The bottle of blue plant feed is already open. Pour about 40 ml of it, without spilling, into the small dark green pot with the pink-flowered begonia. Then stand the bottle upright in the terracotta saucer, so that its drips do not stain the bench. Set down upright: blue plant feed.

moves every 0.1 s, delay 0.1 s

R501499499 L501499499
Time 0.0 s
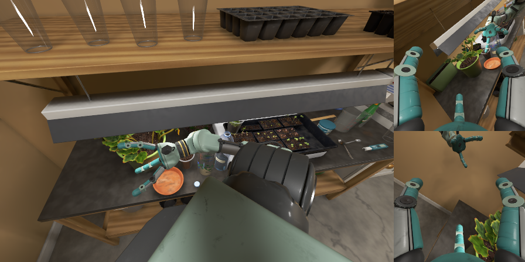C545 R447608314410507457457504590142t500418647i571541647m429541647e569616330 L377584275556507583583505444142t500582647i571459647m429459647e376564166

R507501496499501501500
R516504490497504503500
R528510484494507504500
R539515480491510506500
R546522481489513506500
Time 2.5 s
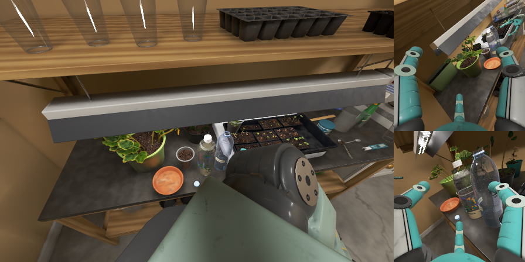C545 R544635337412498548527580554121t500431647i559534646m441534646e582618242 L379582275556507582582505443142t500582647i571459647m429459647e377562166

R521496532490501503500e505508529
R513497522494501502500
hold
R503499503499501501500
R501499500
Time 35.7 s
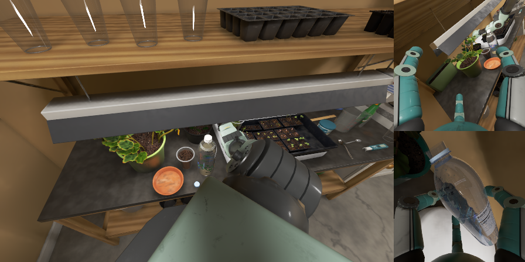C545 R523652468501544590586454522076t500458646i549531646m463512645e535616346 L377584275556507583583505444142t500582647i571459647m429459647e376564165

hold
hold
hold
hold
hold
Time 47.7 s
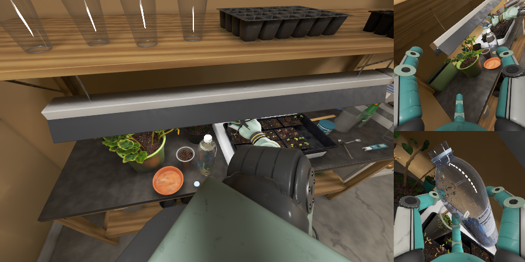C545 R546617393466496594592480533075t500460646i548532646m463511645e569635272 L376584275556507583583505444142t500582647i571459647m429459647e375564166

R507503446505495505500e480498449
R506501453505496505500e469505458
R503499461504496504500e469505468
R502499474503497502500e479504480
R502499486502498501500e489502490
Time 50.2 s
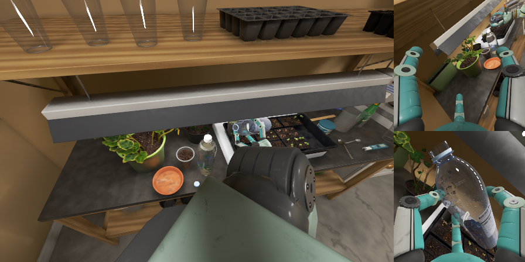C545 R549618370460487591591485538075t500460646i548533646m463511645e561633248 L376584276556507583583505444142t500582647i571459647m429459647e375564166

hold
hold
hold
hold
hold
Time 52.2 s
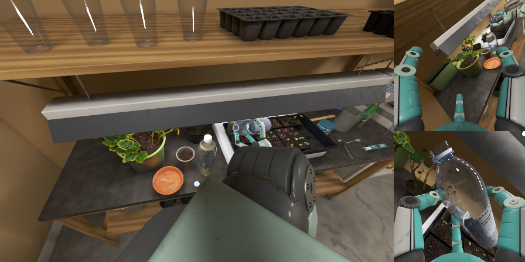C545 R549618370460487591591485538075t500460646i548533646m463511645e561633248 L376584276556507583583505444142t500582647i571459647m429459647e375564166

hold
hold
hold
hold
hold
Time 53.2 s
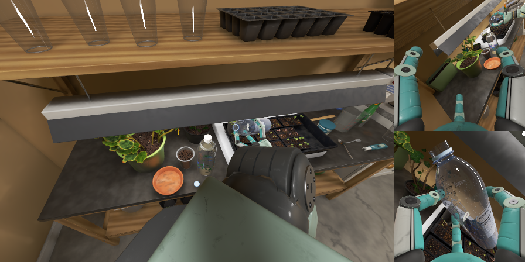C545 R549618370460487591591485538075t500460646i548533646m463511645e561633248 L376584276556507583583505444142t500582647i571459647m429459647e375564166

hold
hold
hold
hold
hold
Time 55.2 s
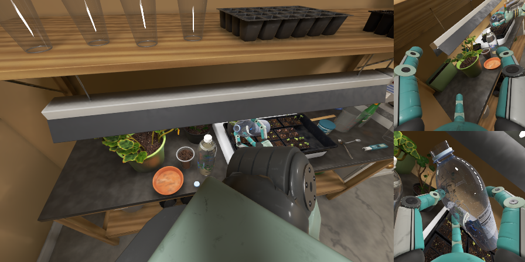C545 R548618367454489588589492546074t500460646i548533646m463511645e565631246 L376584276556507583583505444142t500582647i571459647m429459647e375564166

R494492471490483510500
R493490470489482510500
R492489469488482510500e525475489
R491488469488482510500e517481491
R491488469488482510500e509488492
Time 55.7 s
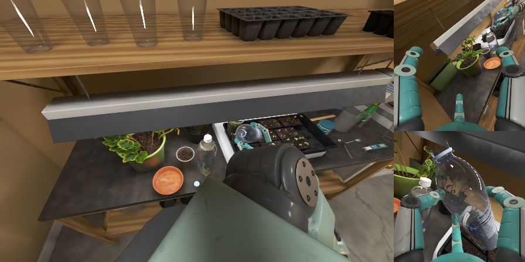C545 R544614354434494575574513566074t500460646i548533646m463511645e576621241 L376584276556507583583505444142t500582647i571459647m429459647e375564166

R490489470487482510500e505492494
R490490470486483510500e503494496
R489492471486483509500e502496497
R489494472486484509500e501498498
R488496473485484509500e501500500
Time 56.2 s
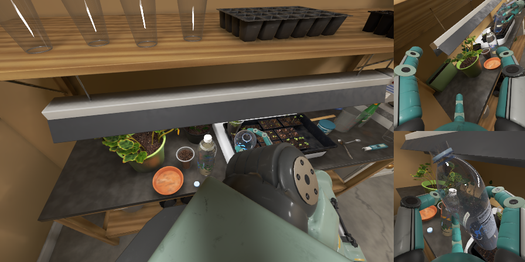C545 R539611341418497558552538576074t500460646i548533646m463511645e579617238 L376584276556507583583505444142t500582647i571459647m429459647e375564166

R488499475484484508500e503498501
R486501476484484508500e503499503
R485503478484484507500e506497504
R482506481483485507500e513492506
R478507485483485505500e520488510
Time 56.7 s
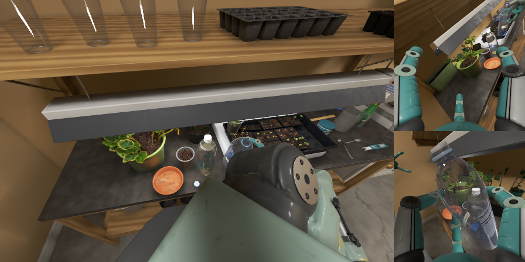C545 R532611330408498538529561574074t500461646i548533646m464511645e579616238 L376584276556507583583505444142t500582647i571459647m429459647e375564166

R470509489482485504500
R461510494483486503500
R449511500485489501500
R440511504488493499500e493521526
R435510506492497498500e482529523
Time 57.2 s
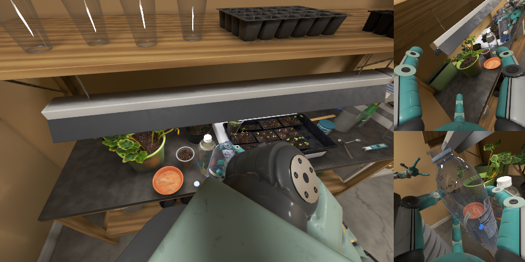C545 R516616326402501520513579560074t500461646i549532646m464512645e586614245 L376584276556507583583505444142t500582647i571459647m429459647e375564166

R434510508495501497500e473533520
R434510509497503497500e467535519
R435511510498504496500i477484498e462536519
R435513512499505496500e455536519
R437515512500505496500e448535517
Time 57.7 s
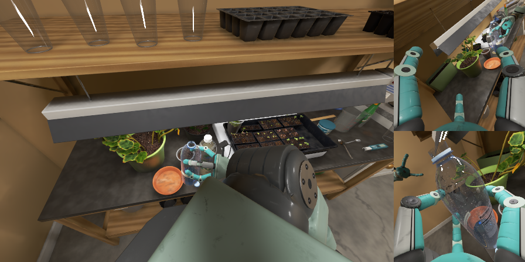C545 R488622330402506520517583554074t500461646i549532646m464512645e575627254 L376584276556507583583505444142t500582647i571459647m429459647e375564166

R442517512500505496500e446531513
R450518511500504496500t500507498m510502499e448526508
R461517509499504497500e456519504
R471514506500503497500
R484509503
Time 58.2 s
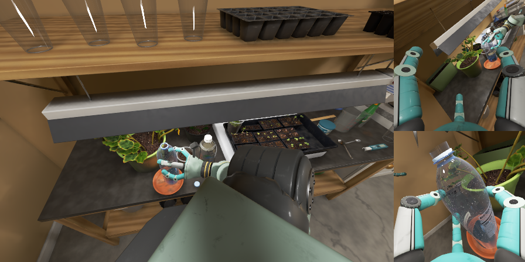C545 R466630334404511527524582552074t500462646i549533646m464512645e555639258 L376584275556507583583505444142t500582647i571459647m429459647e376564166

R493504501500501499500
hold
hold
hold
hold
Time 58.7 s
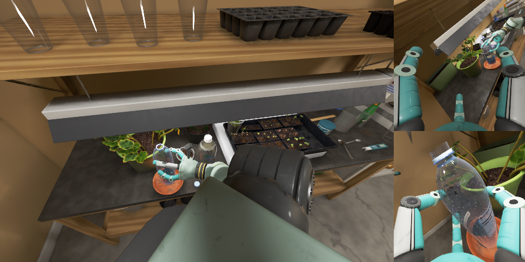C545 R462631335405513528526582551074t500462646i549533646m464512645e550641258 L377584275556507583583505444142t500582647i571459647m429459647e376564166

hold
hold
hold
Ri477484497m510501498
hold
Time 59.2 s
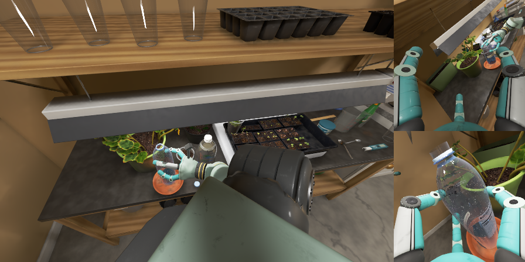C545 R462631335405513528526582551074t500462646i549533646m464512646e550641258 L377584275556507583583505444142t500582647i571459647m429459647e376564166

hold
hold
hold
hold
hold
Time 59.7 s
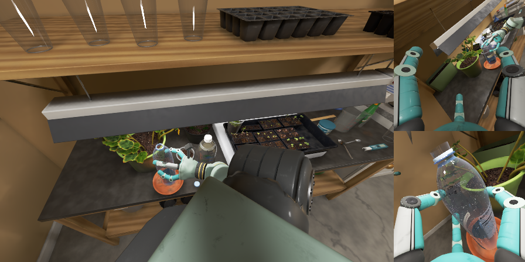C545 R462631335405513528526582551074t500462646i548534646m464512645e550641258 L377584275556507583583505444142t500582647i571459647m429459647e376564166

hold
hold
hold
hold
hold
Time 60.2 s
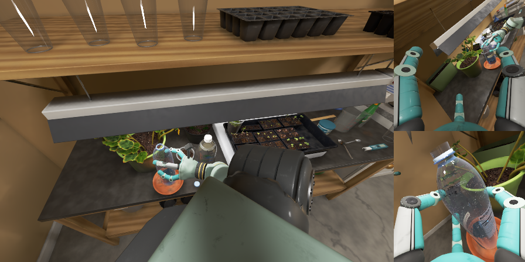C545 R462631335405513528526582551074t500462646i548534646m464512645e550641258 L377584275556507583583505444142t500582647i571459647m429459647e376564166

hold
hold
hold
hold
hold
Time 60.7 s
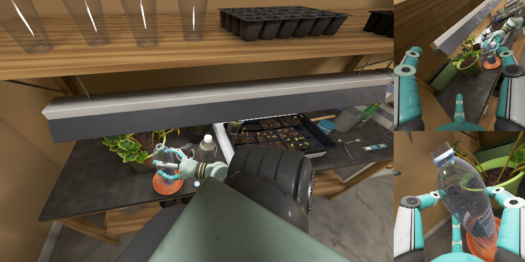C545 R462631335405513528526582551074t500462646i548534646m464511645e550641258 L377584275556507583583505444142t500582647i571459647m429459647e376564166

Ri478482498m511502499
hold
hold
hold
hold
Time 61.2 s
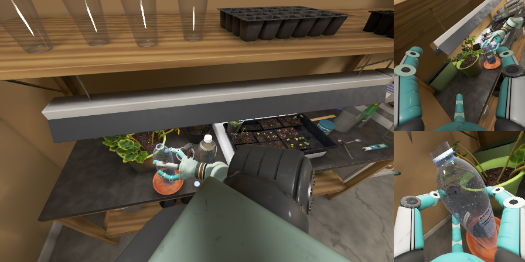C545 R462631335405513528526582551074t500462646i548533646m464512645e550641258 L377584275556507583583505444142t500582647i571459647m429459647e376564166

hold
hold
hold
hold
hold
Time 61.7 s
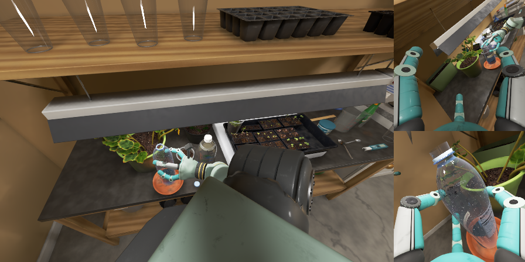C545 R462631335405513528526582551074t500462646i548533646m464512645e550641258 L377584275556507583583505444142t500582647i571459647m429459647e376564166

hold
hold
hold
hold
hold
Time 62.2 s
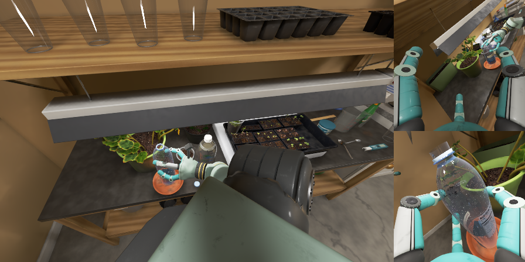C545 R462631335405513528526582551074t500462646i549533646m464512645e550641258 L377584275556507583583505444142t500582647i571459647m429459647e376564166

hold
hold
hold
hold
hold
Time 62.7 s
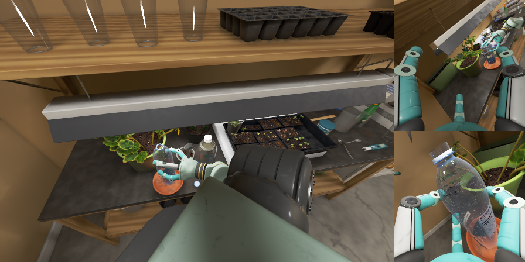C545 R462631335405513528526582551074t500462646i549533646m464512645e550641258 L377584275556507583583505444142t500582647i571459647m429459647e376564166

hold
hold
hold
hold
Rt501506499i477484498
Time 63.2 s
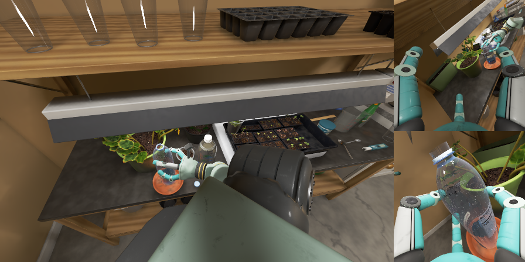C545 R462631335405513528526582551074t500462646i549533646m464512645e550641258 L377584275556507583583505444142t500582647i571459647m429459647e376564166

hold
hold
hold
hold
hold
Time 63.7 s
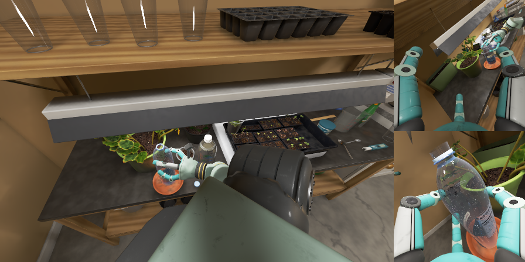C545 R462631335405513528526582551074t500461646i548534646m464512645e550641258 L377584275556507583583505444142t500582647i571459647m429459647e376564166

hold
hold
hold
hold
hold
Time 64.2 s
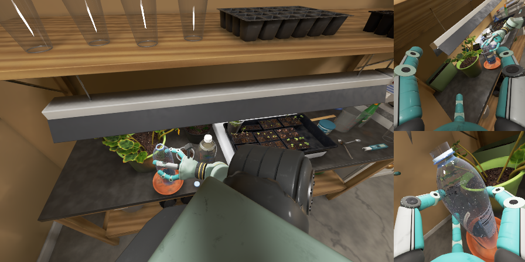C545 R462631335405513528526582551074t500461646i548534646m464512645e550641258 L377584275556507583583505444142t500582647i571459647m429459647e376564166

hold
hold
hold
hold
R502505500500500501500
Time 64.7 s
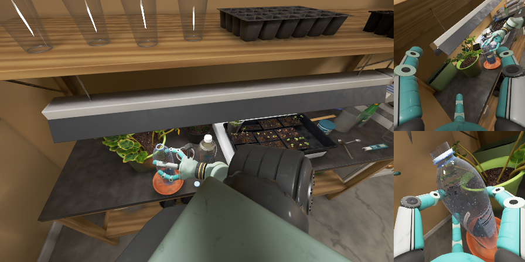C545 R462631335405513528526582551074t500461646i548534646m464512645e550641258 L377584275556507583583505444142t500582647i571459647m429459647e376564166

R502511500
R501516500
R501517500e502499500
R501514500e506499502
R501511501e509498504
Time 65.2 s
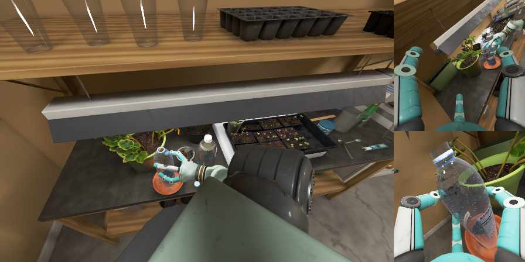C545 R462637335405512528525582551074t500461646i548534646m464512645e550641257 L377584275556507583583505444142t500582647i571459647m429459647e376564166

hold
hold
R502500500
hold
hold
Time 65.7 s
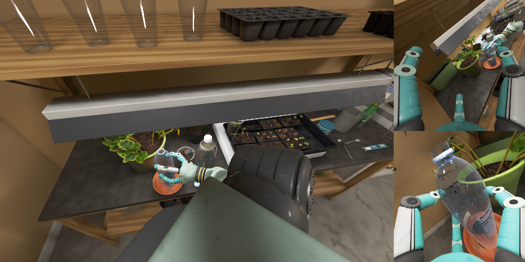C545 R462639335405512528525582551074t500461646i549533646m464511645e552640258 L376584275556507583583505444142t500582647i571459647m429459647e375564166

Rt501505499i483488499m506500499
Rt500502500i494496501m502501500
R501500500t500499500i501501500m499501500
Rt500498500i502501500m498502500
Rt500497500i502501500m497503500
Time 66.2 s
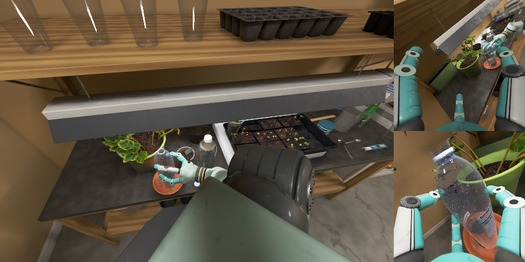C545 R462639335405512528525582551077t500460646i551535647m463510645e552640258 L377584276556507583583505444142t500582647i571459647m429459647e376564166

Rt500496500i502501500m496503500
Rt500484500i511504500m484514501
Rt500477500i518507500m481519501
Rt500479500i515505500m483518501
Ri506501500m491511500
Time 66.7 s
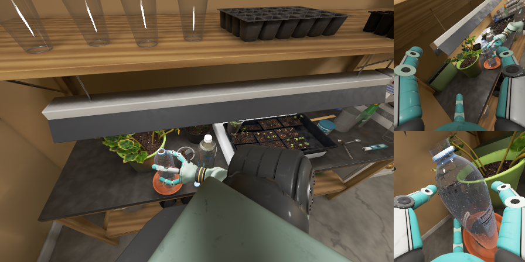C545 R462639335405512528525582551115t500440647i566540647m447526647e552640258 L377584276556507583583505444142t500582647i571459647m429459647e376564166

Ri498497500
Ri495496500
R503499500t500499500i496497500
R509499498i496497500
R518498495t500498500m499502500
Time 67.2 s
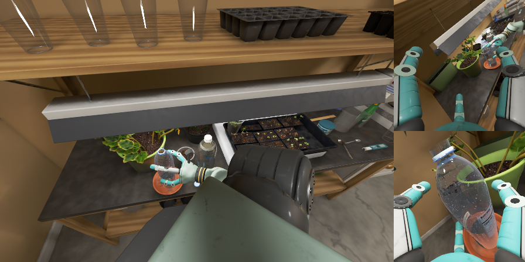C545 R462639335405512528525582551124t500432647i564537647m441533647e552640258 L376584276556507583583505444142t500582647i571459647m429459647e376564166

R529498492t500501500m502500500
R537498489t500497500m498502500e528485486
R544498488e531481483
R546498487t500496500i501501500m496502500e531479481
R545497488t500498500e530478482
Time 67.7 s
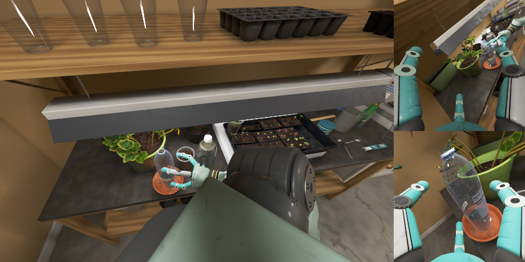C545 R475639331405512528526582551126t500429647i562535647m439535647e562635253 L377584275556507583583505444142t500582647i571459647m429459647e376564166

R540497489e525479484
R533498491e519483487
R525499493e513487490
R515499496
R508499498
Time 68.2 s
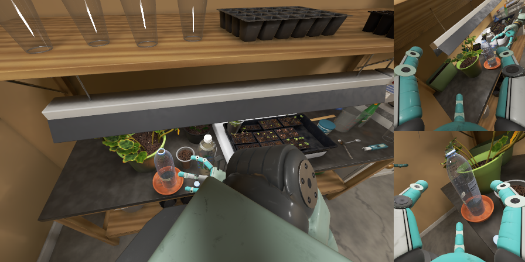C545 R490638327405512528525582551129t500427647i563536647m437536647e572627247 L376584276556507583583505444142t500582647i571459647m429459647e375564166

hold
hold
hold
hold
hold
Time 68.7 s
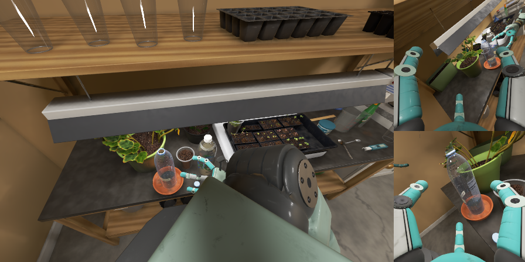C545 R491638327405512528525582551129t500427647i563536647m437536647e573626246 L376584276556507583583505444142t500582647i571459647m429459647e375564166

hold
hold
hold
hold
hold
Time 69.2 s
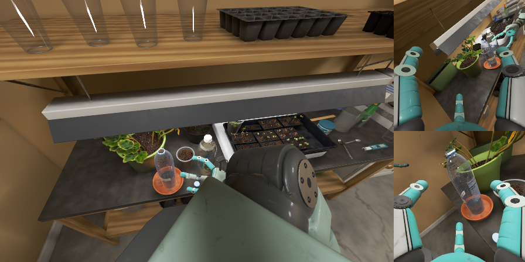C545 R491638327405512528525582551129t500427647i563536647m437536647e573626246 L376584276556507583583505444142t500582647i571459647m429459647e375564166

hold
hold
hold
hold
hold
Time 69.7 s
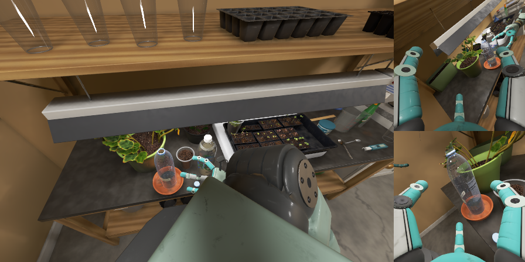C545 R491638327405512528525582551129t500427647i563536647m437536647e573626246 L376584276556507583583505444142t500582647i571459647m429459647e375564166

done
